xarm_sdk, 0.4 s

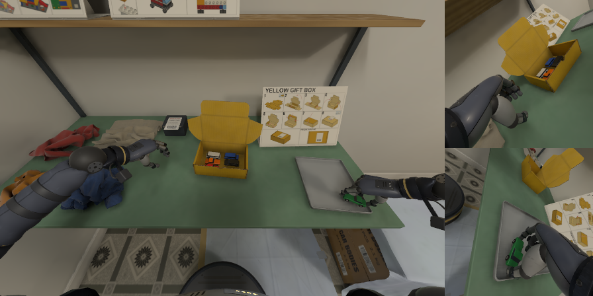R 386 -505 36, 12 -7 -99, 50 87 0, 45, tips 15 5 124, 15 87 125, 6 44 70, -9 40 62, -21 40 56. L 500 236 132, 27 -19 -94, -77 54 -33, 36, tips 15 -21 124, 21 -73 126, 4 -72 125, -12 -73 121, -28 -75 110. Base. Head 0 46. Camera 132 -1 575, 70 0 -72, 0 -100 0
right.set_servo_cartesian([386.5, -504.7, 36.4, -179.9, 7.8, 150.1])
right.set_gripper_position(401)
right.move_thumb(15.0, 5.2, 124.3)
right.move_index(15.2, 87.2, 125.3)
right.move_middle(6.2, 43.7, 69.6)
right.move_ring(-9.4, 40.2, 61.6)
right.move_little(-20.7, 40.2, 55.5)
left.set_servo_cartesian([499.9, 236.2, 131.5, -160.4, -0.1, -125.0])
left.set_gripper_position(323)
left.move_thumb(14.7, -21.0, 123.8)
left.move_index(21.0, -72.6, 125.5)
left.move_middle(4.0, -72.3, 125.2)
left.move_ring(-12.4, -72.9, 121.3)
left.move_little(-27.9, -75.1, 109.7)
base.move(0.0, 0.0, 0.0)
head.move(0.1, 45.8)

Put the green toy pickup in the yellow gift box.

right.set_servo_cartesian([412.5, -451.9, 95.8, -179.9, 8.0, 153.6])
right.set_gripper_position(271)
right.move_thumb(15.9, 18.7, 124.2)
right.move_index(16.0, 74.4, 125.2)
right.move_middle(6.2, 43.7, 64.8)
right.move_ring(-10.0, 41.1, 57.0)
right.move_little(-21.1, 41.0, 52.5)
left.set_servo_cartesian([499.5, 236.9, 131.7, -160.4, -0.1, -125.0])
left.set_gripper_position(320)
left.move_thumb(14.7, -20.9, 123.8)
left.move_index(20.4, -72.1, 125.5)
left.move_middle(4.0, -72.4, 125.2)
left.move_ring(-12.4, -72.6, 122.1)
left.move_little(-27.9, -75.2, 109.7)
